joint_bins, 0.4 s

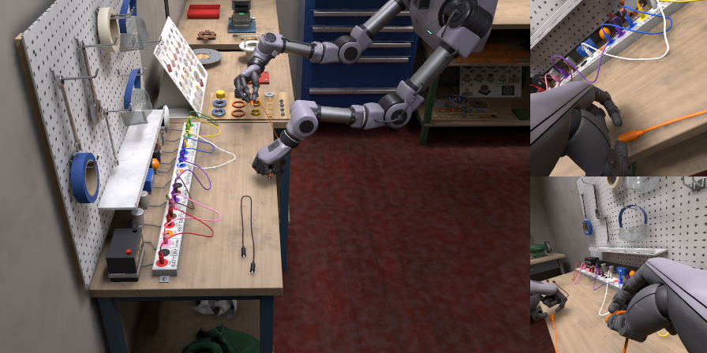R joints 42 -6 63 55 -67 -15, 677 -6 141, -10 76 -65, 89 36 29, 3, tips 15 37 124, 21 53 125, 5 56 125, -12 42 56, -28 39 51. L joints 31 3 68 3 -63 0, 656 299 13, -1 0 -100, -100 -2 1, 11, tips 16 -28 109, 22 -64 110, 5 -44 74, -11 -40 66, -27 -37 59. Torso joints 523. Base. Camera 871 1750 1000, -11 -82 -56, -99 14 0

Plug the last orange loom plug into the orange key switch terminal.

128 128 128 128 128 128 0 128 128 128 128 128 128 128 128 128 128 128 128 128 128 128 128 128 120 128 136 127 29 128 128 128 128 128 128 128 128 128 128 128 128 128 128 128 128 128 128 128
